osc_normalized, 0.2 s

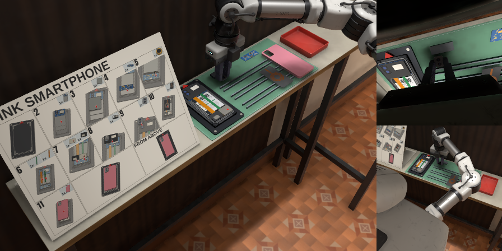R 772 169 24, 0 0 -100, 9 -100 0, 20. Base. Camera 95 782 783, 55 -40 -74, -58 -81 1

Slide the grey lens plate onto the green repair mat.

[-0.002, 0.000, -0.041, 0.000, 0.000, 0.000, 0.69, 0.000, 0.000, 0.000]
